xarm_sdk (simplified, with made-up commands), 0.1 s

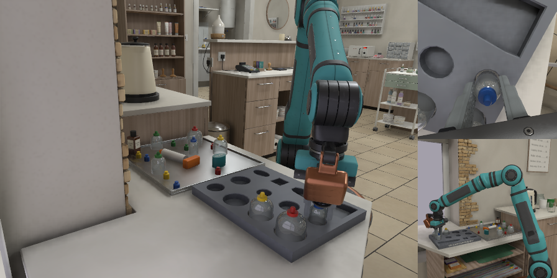R 462 580 765, 0 0 -100, -74 67 0, 33. Camera 903 1016 1096, -38 -87 -30, -92 40 2
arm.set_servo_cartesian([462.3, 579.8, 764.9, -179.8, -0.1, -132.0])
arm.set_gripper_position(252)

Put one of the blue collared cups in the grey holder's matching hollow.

arm.set_servo_cartesian([462.4, 579.9, 762.2, -179.8, 0.0, -132.0])
arm.set_gripper_position(1)
